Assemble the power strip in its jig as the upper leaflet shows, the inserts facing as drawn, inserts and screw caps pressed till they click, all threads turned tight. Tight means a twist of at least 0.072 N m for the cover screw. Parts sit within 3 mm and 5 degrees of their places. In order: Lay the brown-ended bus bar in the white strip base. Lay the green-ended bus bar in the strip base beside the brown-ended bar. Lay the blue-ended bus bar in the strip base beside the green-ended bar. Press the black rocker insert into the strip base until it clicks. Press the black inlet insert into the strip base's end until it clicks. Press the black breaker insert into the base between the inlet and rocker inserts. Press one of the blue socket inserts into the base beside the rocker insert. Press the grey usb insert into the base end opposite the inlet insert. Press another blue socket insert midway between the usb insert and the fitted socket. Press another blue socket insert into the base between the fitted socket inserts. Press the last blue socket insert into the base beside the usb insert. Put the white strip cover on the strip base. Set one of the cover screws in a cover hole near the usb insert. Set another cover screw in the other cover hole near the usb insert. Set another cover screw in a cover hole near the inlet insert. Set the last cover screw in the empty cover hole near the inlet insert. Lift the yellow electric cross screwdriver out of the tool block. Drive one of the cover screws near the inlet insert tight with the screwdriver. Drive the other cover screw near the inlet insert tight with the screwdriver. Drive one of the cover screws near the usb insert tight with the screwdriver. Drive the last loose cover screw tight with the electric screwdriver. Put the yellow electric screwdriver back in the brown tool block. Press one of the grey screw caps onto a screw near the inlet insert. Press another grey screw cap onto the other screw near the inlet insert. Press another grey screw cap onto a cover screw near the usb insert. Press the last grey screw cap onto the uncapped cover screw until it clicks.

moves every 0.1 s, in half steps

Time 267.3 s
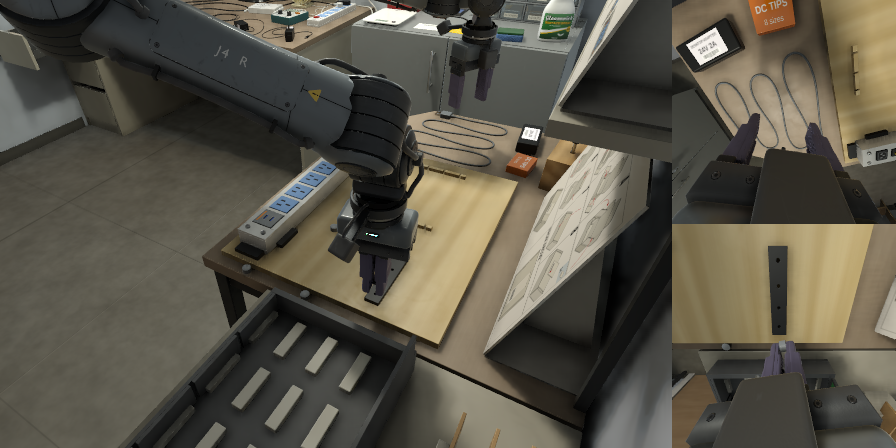C539 R511618359500600500594500465008e442518352 L571605484500600500413500451066e485537508

R491498620500512500500
R490500627500512500500
R490500627502512499500
R490500627502512499500
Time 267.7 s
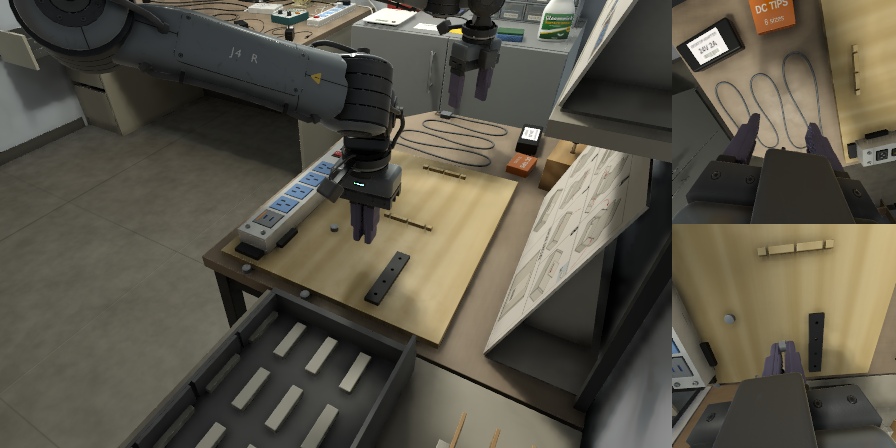C539 R509617390500600500590500455008e440525362 L571605484500600500413500451066e485537508

R489502626500512500500
R491506613500510500500
R492512596500508500500
R494522564500506500500
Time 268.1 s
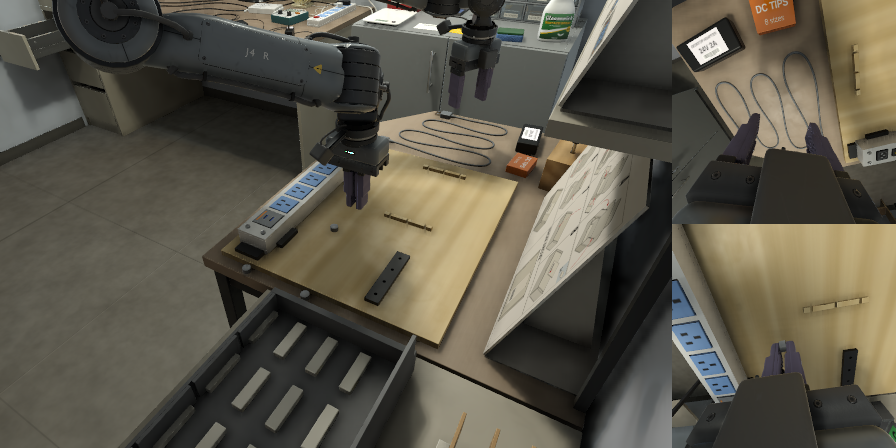C539 R507620413500600500586500449008e441530374 L571605484500600500413500451066e485537508

R498532536
R499536514
R499534503
R499526498
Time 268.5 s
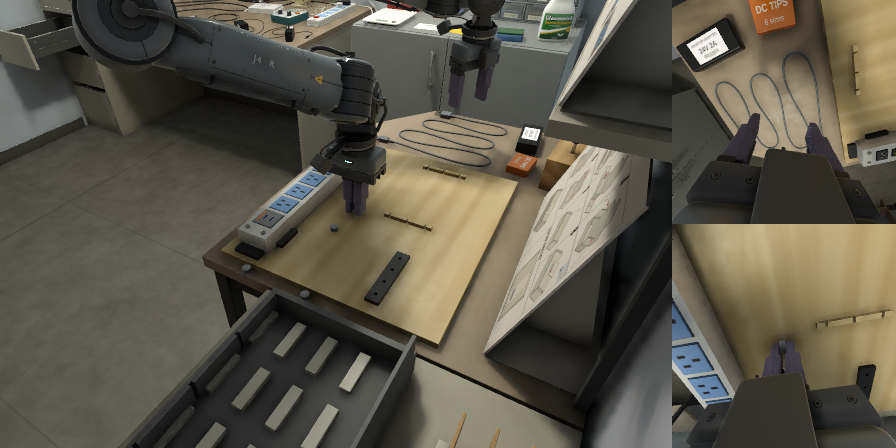C539 R507627416500600500586500448008e443530376 L571605484500600500413500451066e485537508

R500518500
R500508500
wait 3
R500500500500500500510
R500500500500500500508
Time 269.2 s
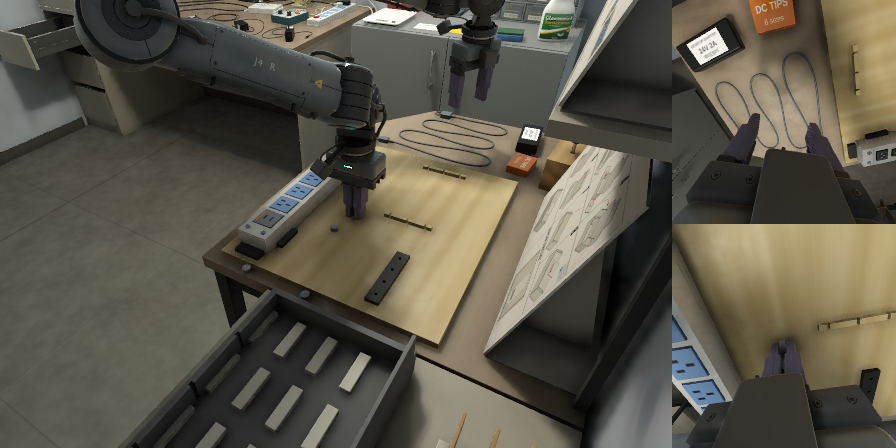C539 R507629416500600500586500449008e443530377 L571605484500600500413500451066e485537508

hold
hold
hold
hold
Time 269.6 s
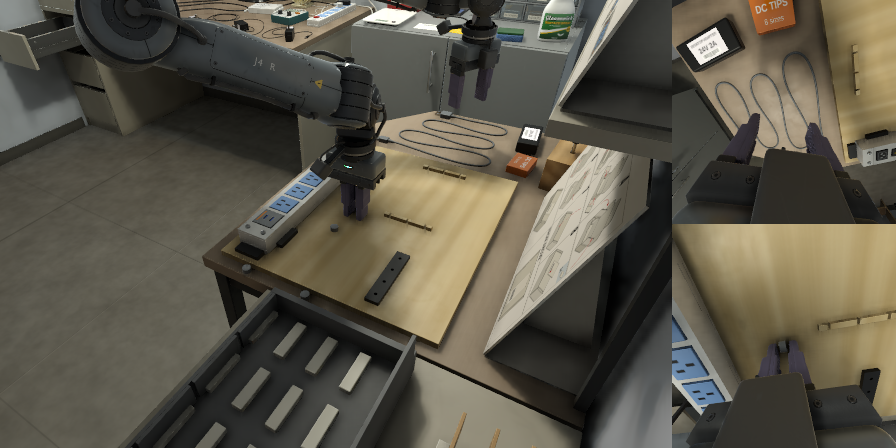C539 R507629416500600500586500449016e443530377 L571605484500600500413500451066e485537508

R500496500 L495502496500506500465
R500488500 L488502488500514500500
R499474498500502500500 L474504476502528499500
R496462493500504500500 L461508463502544499500
